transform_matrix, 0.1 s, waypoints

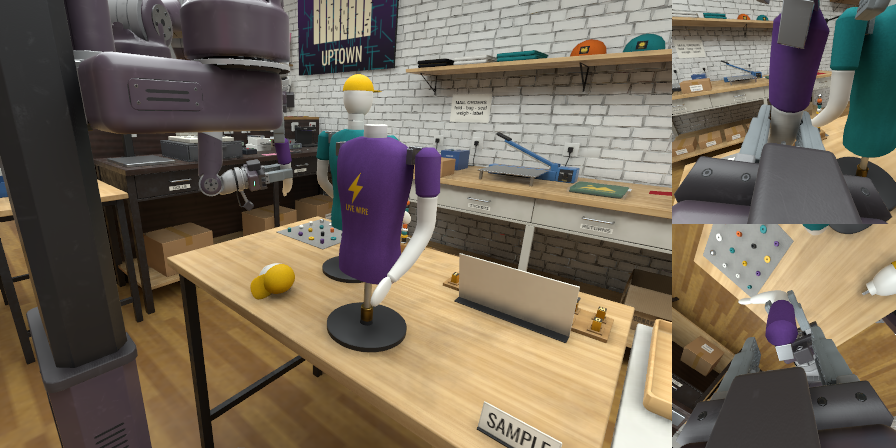R 418 233 377, 17 19 -97, -57 -78 -25, 63. L 450 246 267, 91 -39 13, -35 -90 -24, 33. Base. Camera -197 -635 441, 67 68 -30, 72 -70 2
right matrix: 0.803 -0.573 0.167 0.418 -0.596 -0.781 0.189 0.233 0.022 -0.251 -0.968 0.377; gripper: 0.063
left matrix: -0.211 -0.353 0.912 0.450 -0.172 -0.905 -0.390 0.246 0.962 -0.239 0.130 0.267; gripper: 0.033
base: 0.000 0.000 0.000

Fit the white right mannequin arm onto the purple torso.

right matrix: 0.802 -0.574 0.166 0.420 -0.597 -0.781 0.185 0.233 0.023 -0.248 -0.969 0.374; gripper: 0.062
left matrix: -0.211 -0.352 0.912 0.450 -0.172 -0.905 -0.390 0.247 0.962 -0.239 0.131 0.267; gripper: 0.000
base: 0.000 0.000 0.001
